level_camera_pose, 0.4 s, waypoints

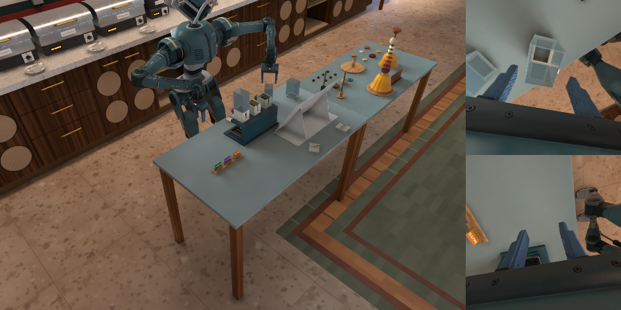R -215 1181 1681, 1 100 -1, -70 1 72, 48. L 210 1197 2108, -1 100 -1, -100 -1 9, 77. Base. Camera 1362, -2 66 75, 100 2 0
R446795670501600499430501572048 L553799777499600499400499509077 B500500500

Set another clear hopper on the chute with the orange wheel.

L553815777499600500400499509077
